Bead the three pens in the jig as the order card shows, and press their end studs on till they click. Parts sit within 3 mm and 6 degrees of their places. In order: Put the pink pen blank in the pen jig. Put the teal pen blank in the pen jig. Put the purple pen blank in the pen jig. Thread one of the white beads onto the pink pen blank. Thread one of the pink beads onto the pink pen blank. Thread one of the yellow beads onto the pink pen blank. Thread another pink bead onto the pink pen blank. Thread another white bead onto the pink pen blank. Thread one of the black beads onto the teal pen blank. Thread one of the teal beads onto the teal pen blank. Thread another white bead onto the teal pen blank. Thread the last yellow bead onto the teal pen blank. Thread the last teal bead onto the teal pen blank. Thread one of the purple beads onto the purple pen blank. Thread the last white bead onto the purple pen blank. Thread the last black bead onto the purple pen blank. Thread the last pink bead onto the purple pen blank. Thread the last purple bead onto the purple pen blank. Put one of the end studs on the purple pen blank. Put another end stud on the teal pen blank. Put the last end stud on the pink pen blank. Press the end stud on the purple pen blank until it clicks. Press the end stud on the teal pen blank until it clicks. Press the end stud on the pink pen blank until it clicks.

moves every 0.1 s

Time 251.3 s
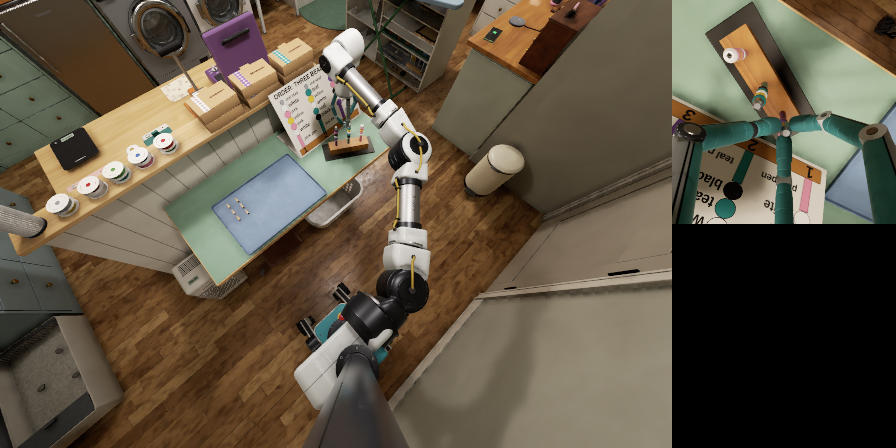C570 R510688432500600499427499432008t500491699i510506699m491505699e553640353

R551501521
R544501518
R534500513
R521499507
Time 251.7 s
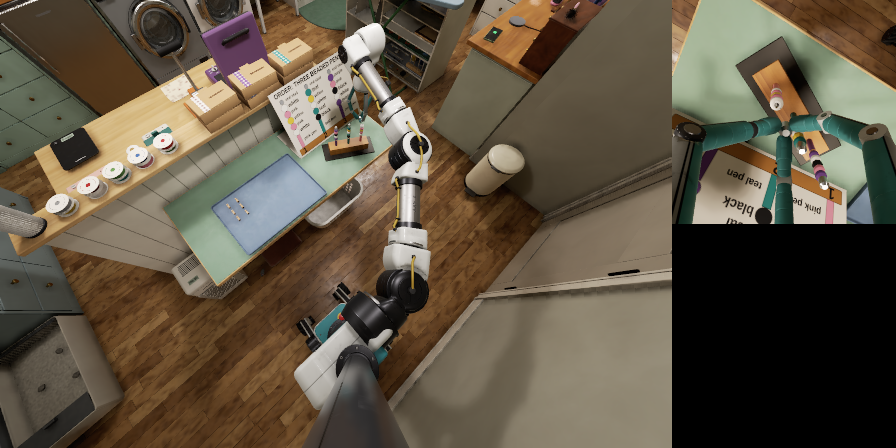C570 R525689439500600499427499432008t500491699i510506699m491505699e553639353

R510499502
hold
Rt500504499m508497497
hold
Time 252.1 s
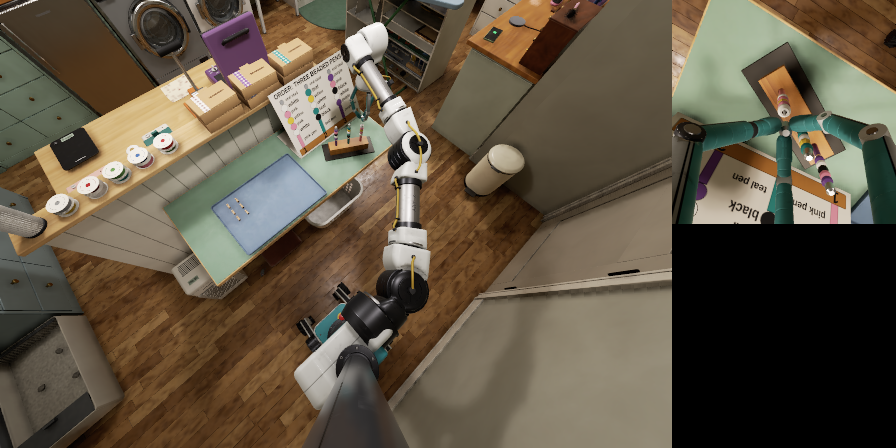C570 R526689440500600500427500432008t500491699i510506699m491505699e552639353

hold
R501505497e498501499
R502512497
R503515496
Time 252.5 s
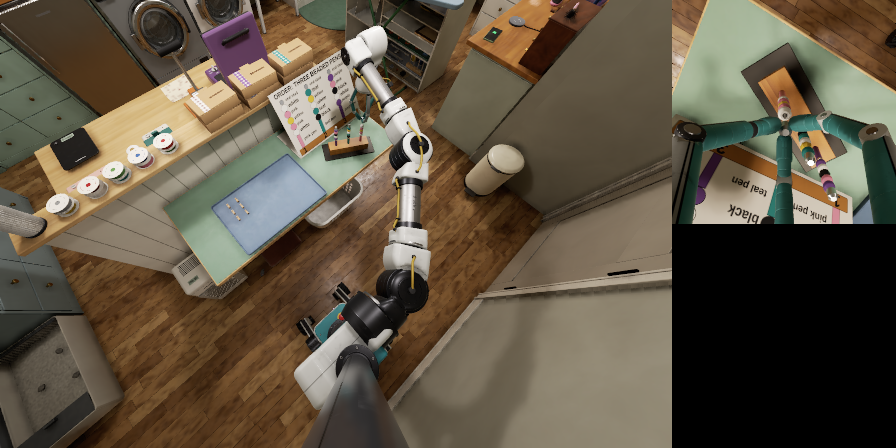C570 R527691440500600500427500432008t500490699i510506699m491505699e554640353

R503513496
R501507497
hold
hold
hold
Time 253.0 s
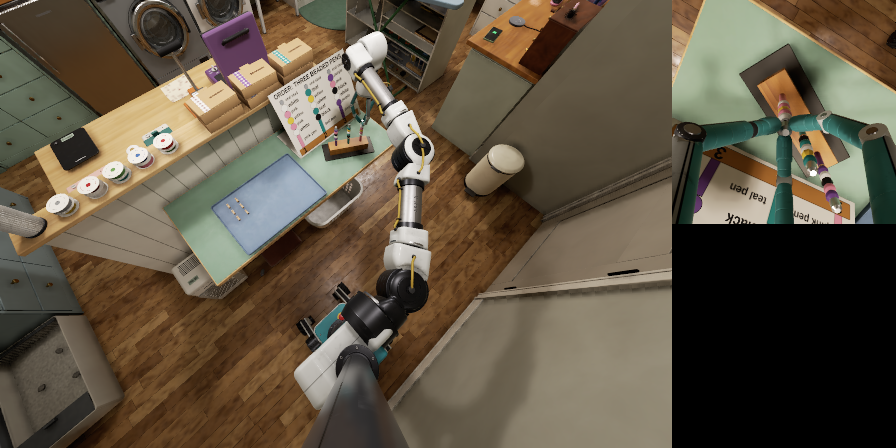C570 R527695440500600500427500432008t500490699i510506699m491505699e555642353

R501499496
R501500496
R501501497
R500502497
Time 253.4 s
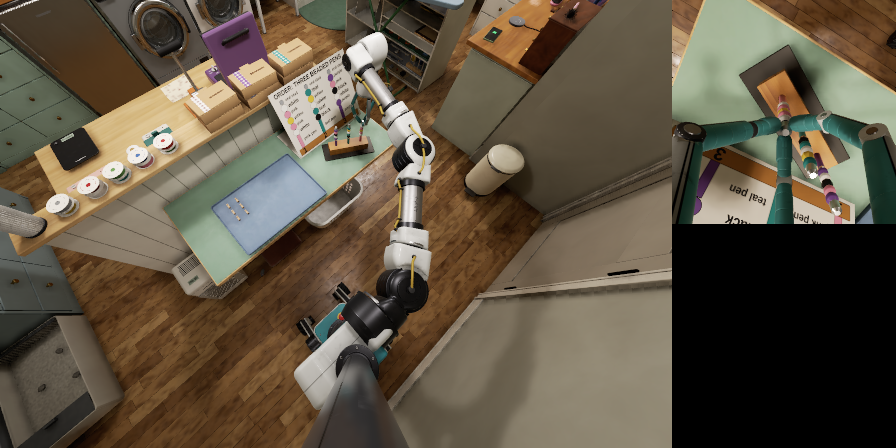C570 R527696440500600500427500432008t500490699i510506699m491505699e556642353

hold
R500500497
hold
hold
